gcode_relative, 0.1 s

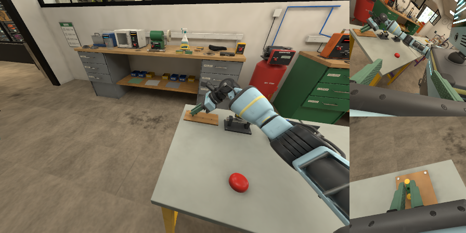R 730 -211 42, 29 63 -72, 90 -43 0, 12. L 341 233 314, 5 -97 -24, -91 -14 38, 110. Base. Camera 213 -16 432, 78 -14 -61, -18 -98 0

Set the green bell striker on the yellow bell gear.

T1 G91 G1 X-3.2 Y-5.8 Z17.3 A0.0 B0.0 C0.0 S8.2
